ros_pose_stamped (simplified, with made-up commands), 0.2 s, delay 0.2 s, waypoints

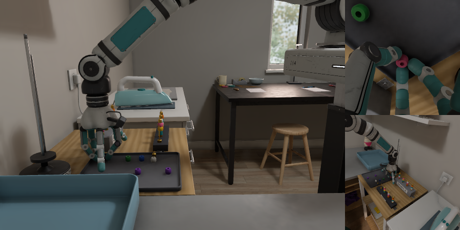R 735 -63 19, 0 0 -100, 98 -22 0, 15, tips 0 -15 146, 113 -36 129, 9 13 147, -10 13 146, -113 -37 129. Base. Camera 632 669 313, -14 -96 -24, -99 15 -2
pose: {position: {x: 0.7349, y: -0.0634, z: 0.0193}, orientation: {x: -0.780, y: -0.626, z: 0.001, w: 0.000}}
gripper: {position: 0.0154}
thumb: {thumb_x: 0.0000, thumb_y: -0.0153, thumb_z: 0.1465}
index: {index_x: 0.1126, index_y: -0.0362, index_z: 0.1295}
middle: {middle_x: 0.0091, middle_y: 0.0125, middle_z: 0.1467}
ring: {ring_x: -0.0097, ring_y: 0.0130, ring_z: 0.1463}
little: {little_x: -0.1131, little_y: -0.0367, little_z: 0.1286}
base: {forward: 0.0000, left: 0.0000, turn_left: 0.000}

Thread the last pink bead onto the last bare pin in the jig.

pose: {position: {x: 0.7348, y: -0.0634, z: 0.0188}, orientation: {x: -0.780, y: -0.626, z: 0.001, w: 0.000}}
gripper: {position: 0.0000}
thumb: {thumb_x: 0.0000, thumb_y: -0.0102, thumb_z: 0.1434}
index: {index_x: 0.1066, index_y: -0.0342, index_z: 0.1345}
middle: {middle_x: 0.0059, middle_y: 0.0084, middle_z: 0.1435}
ring: {ring_x: -0.0077, ring_y: 0.0100, ring_z: 0.1443}
little: {little_x: -0.1070, little_y: -0.0347, little_z: 0.1337}
base: {forward: -0.0006, left: 0.0001, turn_left: 0.000}
